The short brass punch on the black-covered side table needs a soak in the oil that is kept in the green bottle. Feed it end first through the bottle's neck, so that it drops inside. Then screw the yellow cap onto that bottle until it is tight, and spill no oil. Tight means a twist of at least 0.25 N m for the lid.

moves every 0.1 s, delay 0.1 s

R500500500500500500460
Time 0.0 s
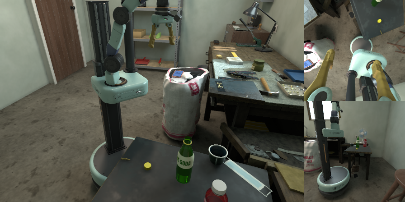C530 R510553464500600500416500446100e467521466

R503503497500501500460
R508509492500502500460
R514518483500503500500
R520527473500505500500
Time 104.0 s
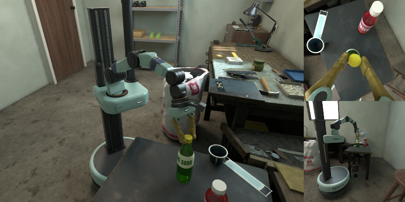C530 R535619379523591466417500444030e485560435

R499500500
hold
hold
hold
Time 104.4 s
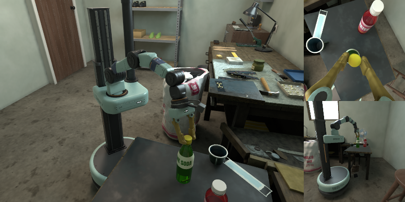C530 R535619379523591466417500444030e485560435

hold
R500500500500500500530
hold
hold
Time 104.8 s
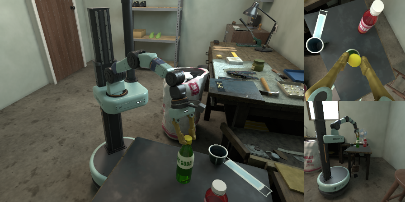C530 R535620379523591466417500444030e485560434

hold
hold
hold
hold
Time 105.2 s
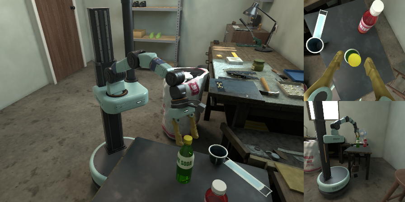C530 R535619379523591466417500444060e485560434

hold
R500499501
R499496502
R497492503
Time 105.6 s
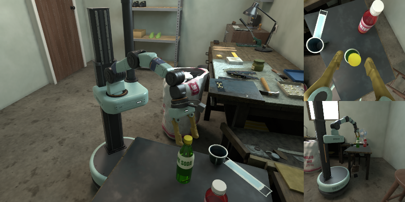C530 R535619379523591466417500444060e485560435

R495487506
R493483510
R489479514
R485477517
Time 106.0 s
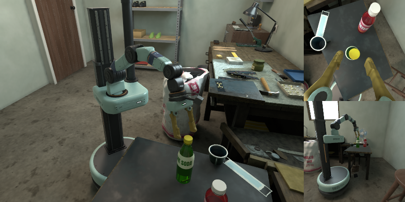C530 R532613382523591466417500444060e483555437

R481477520
R481479520
R485485515
R491491509
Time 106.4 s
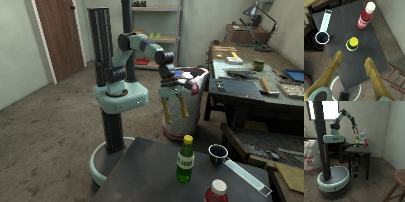C530 R524603390523591466417500444060e475545445

R496497504
hold
hold
R500500500
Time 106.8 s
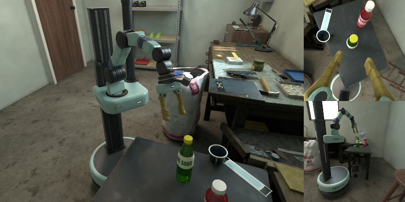C530 R523602392523591466417500444060e473542447

hold
hold
hold
hold
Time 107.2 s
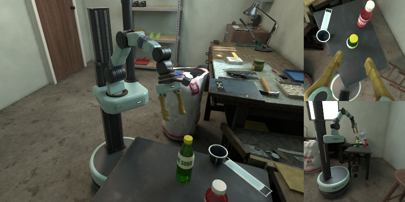C530 R523602392523591466417500444060e473542447

hold
hold
hold
hold
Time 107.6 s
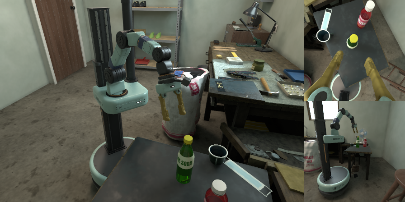C530 R523602392523591466417500444060e473542447

hold
hold
hold
hold
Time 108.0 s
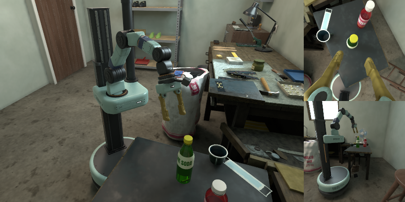C530 R523602392523591466417500444060e473542447

hold
hold
hold
hold
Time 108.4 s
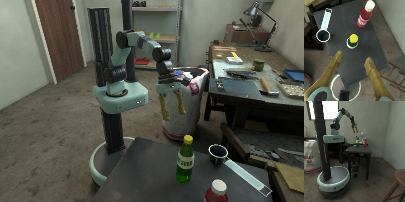C530 R523602392523591466417500444060e473542447

done
